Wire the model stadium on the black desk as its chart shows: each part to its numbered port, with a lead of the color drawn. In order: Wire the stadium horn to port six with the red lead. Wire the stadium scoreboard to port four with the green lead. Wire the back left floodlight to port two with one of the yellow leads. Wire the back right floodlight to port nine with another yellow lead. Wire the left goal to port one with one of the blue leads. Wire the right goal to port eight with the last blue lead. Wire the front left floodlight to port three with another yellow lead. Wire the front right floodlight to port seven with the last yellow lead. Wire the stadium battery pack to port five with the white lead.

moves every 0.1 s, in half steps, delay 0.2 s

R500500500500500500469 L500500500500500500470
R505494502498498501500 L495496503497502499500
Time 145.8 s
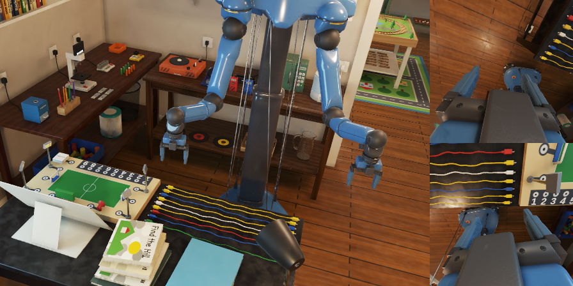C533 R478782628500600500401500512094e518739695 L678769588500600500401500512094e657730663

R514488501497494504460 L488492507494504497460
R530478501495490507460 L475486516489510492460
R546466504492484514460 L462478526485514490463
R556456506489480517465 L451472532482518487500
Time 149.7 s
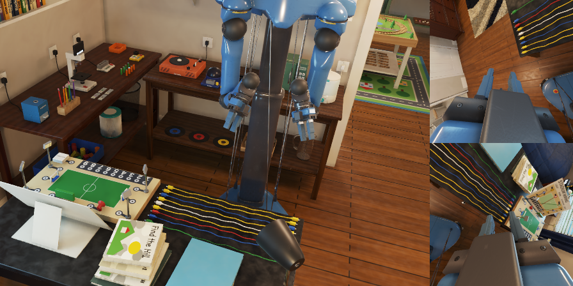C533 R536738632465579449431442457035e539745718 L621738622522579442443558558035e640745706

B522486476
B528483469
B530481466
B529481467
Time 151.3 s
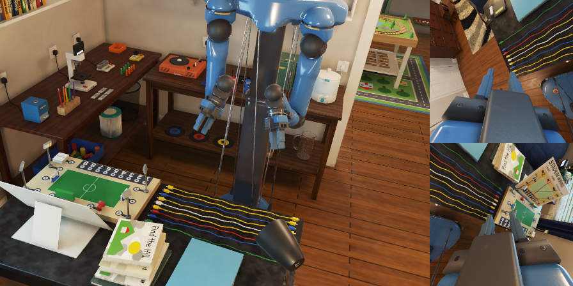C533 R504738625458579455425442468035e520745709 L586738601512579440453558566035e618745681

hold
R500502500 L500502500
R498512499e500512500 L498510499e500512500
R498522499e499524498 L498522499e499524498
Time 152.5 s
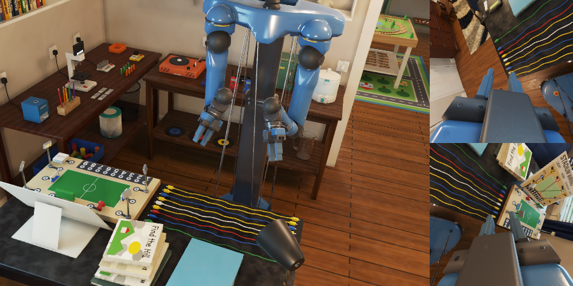C533 R504755625458579455425442468035e520761711 L586755601512579439453558566035e619761682

R501538502e499540498 L502538499e499540498
R500540500e500540500 L500540500e500540500
R500540500e500540500 L501540502e500540500
R500540500e500540500 L501540502e500540500
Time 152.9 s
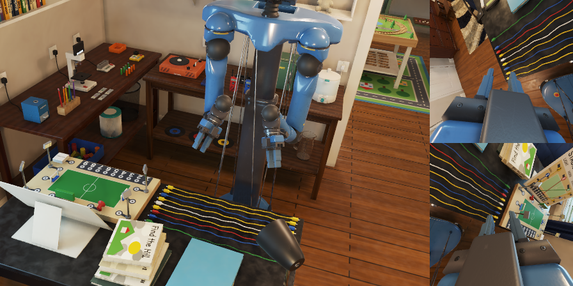C533 R504764625458579455425442468035e520770711 L586764601512579439453558566035e619770682

R500540500e500540500 L500540500e500540500
R500536500e499540498 L500538500e498540499
R500538500e500540500 L500538500e499540498
R500540500e500540500 L500538500e499540498
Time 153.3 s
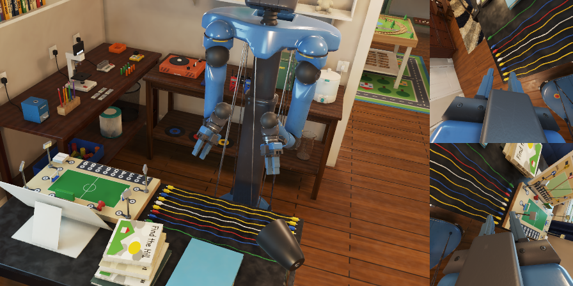C533 R504773625458579455425442468035e520779711 L586773601512579440453558566035e619779682

R501540502e500540500 L500540500e499540498
R501540502e500540500 L500540500e500540500
R500540500e500540500 L500540500e500540500
R500538500e501540498 L500538500e499540498
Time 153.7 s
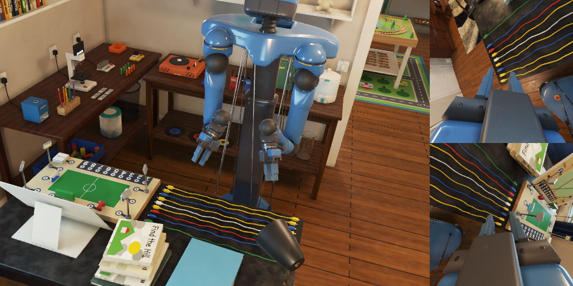C533 R504782625458579455425442468035e520788711 L586782601512579439453558566035e619788682

R500530500e502540491 L500530500e494540493
R500520500e501534489 L500520500e493534492
R500510500e500516494 L500510500e496518495
hold
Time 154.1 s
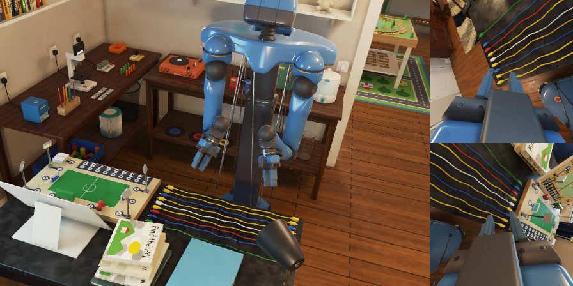C533 R504789625458579455425442468035e520796710 L586789601512579439453558566035e618796681

hold
hold
hold
R492504494505498503500 L504504491503502495500
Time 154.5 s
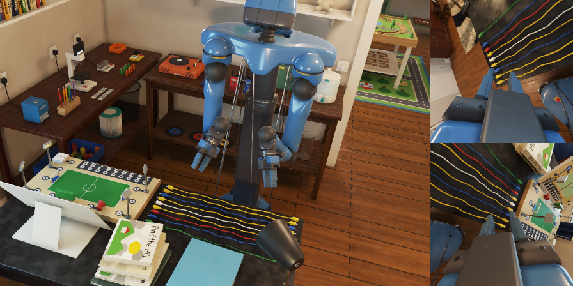C533 R504789625458579455425442468035e520797709 L586789601512579439453558566035e618797681

R482508487512494507500 L510510478507506488500
R466514477520490513500 L518516461510510478500
R454520470528486519500 L524520447514512469500
R446522466533486522500 L526522440519514463500
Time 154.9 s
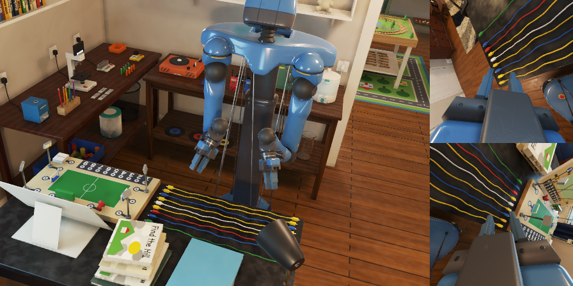C533 R500791622456580460430441460035e520796705 L588791596517580443462559571035e616796678

R443522462536486523500 L528524440520514463500
R443522462540484522500 L528522440520512463500
R446522464542486521500 L528522440522512462500
R444522464542486521500 L528522440524510462500
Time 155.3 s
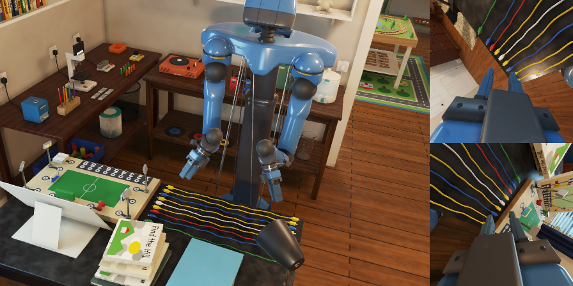C533 R488796614446581477445446437035e519794693 L595796583534581452486555582035e610794666

R443524462539486520500 L528522440526510461500
R443524462539486520500 L528522440526510461500
R443522462540484522500 L526522440527510463500
R443522462538484522500 L526522440525510464500
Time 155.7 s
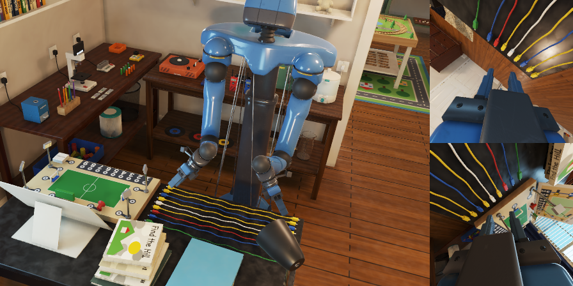C533 R475801606435576496460462417035e517790681 L601801569555576465507538592035e605789654

R448522463537484520500 L526522440523512464500
R455524465537484520500 L522526446523514464500
R465528466535484521500 L512528455521514465500
R490534474530486518500 L491534476516510470500
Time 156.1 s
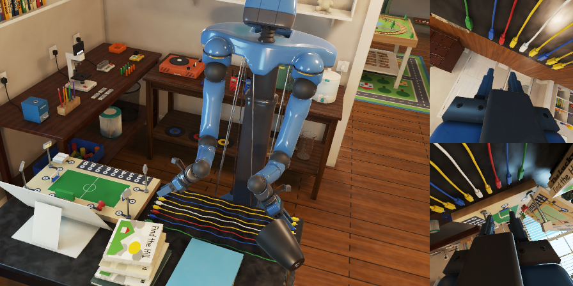C533 R463807598424564509475484405035e515784671 L607807557572564473522515596035e600782642

R516538483523488514500 L473538493512508478500
R524538491513492509500 L473536501507506488500
R522532496506496505500 L481532506503504495500
R512522499 L491522505
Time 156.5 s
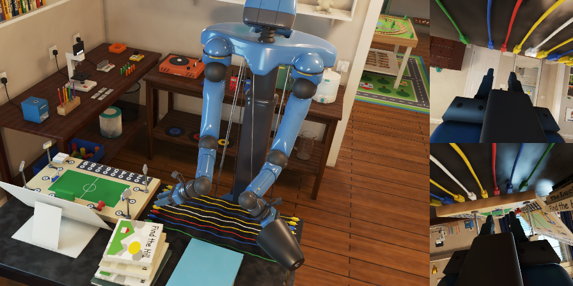C533 R464815593416553513484499401035e517781666 L603815553581553475529501596035e595778638

R504514499 L496514501
hold
L500502500
hold
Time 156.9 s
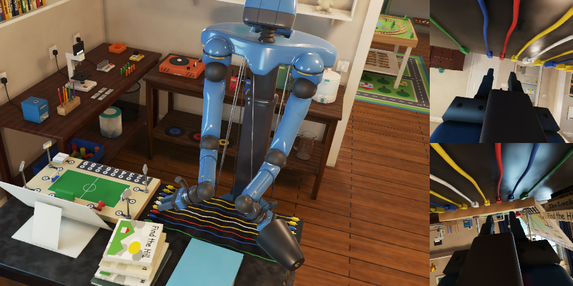C533 R466818593416553513485500401035e518781665 L602818554581553475530500595035e594777637

R501500502
hold
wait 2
R496504501500504500496 L504504499500500500497
R490510503500506500490 L510510497500500500490
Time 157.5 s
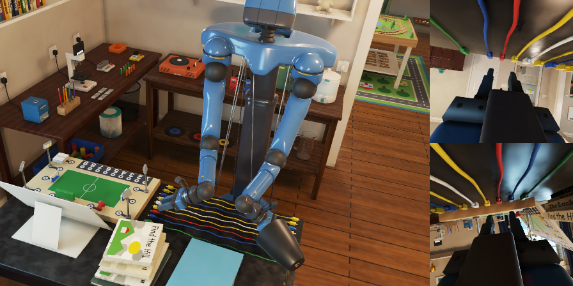C533 R466818593416553513485500401035e518781665 L602818554581553474530500595035e594777637

R484516503500510500500 L517516493
R482520503500512500487 L520520490500500500487
R484522503500510500500 L518522491
R488522503499506498500 L513522494
